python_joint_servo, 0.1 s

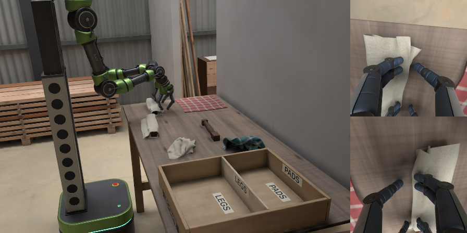R joints -21 6 95 -11 -72 -158, 511 -68 26, -15 0 -99, -99 0 15, 22, tips 0 -20 146, 12 19 147, -12 19 146. L joints -20 5 96 -11 -72 -159, 511 80 26, -15 0 -99, 99 0 -15, 22, tips 0 20 145, 12 -19 147, -12 -19 147. Torso joints 704. Base. Camera 104 -1969 685, 23 91 -35, 97 -26 -4
right.servo_j([-0.370, 0.109, 1.662, -0.198, -1.256, -2.763])
right.gripper.move(0.022)
right.move_thumb(0.000, -0.020, 0.146)
right.move_index(0.012, 0.019, 0.147)
right.move_middle(-0.012, 0.019, 0.146)
left.servo_j([-0.347, 0.096, 1.676, -0.194, -1.252, -2.782])
left.gripper.move(0.022)
left.move_thumb(0.000, 0.020, 0.145)
left.move_index(0.012, -0.019, 0.147)
left.move_middle(-0.012, -0.019, 0.147)
torso.move(0.704)
base.move(0.000, 0.000, 0.000)

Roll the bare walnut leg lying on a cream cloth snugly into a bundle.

right.servo_j([-0.372, 0.109, 1.661, -0.225, -1.200, -2.753])
right.move_thumb(0.000, -0.021, 0.146)
right.move_middle(-0.012, 0.019, 0.147)
left.servo_j([-0.344, 0.099, 1.675, -0.209, -1.204, -2.778])
left.gripper.move(0.021)
left.move_index(0.012, -0.019, 0.146)
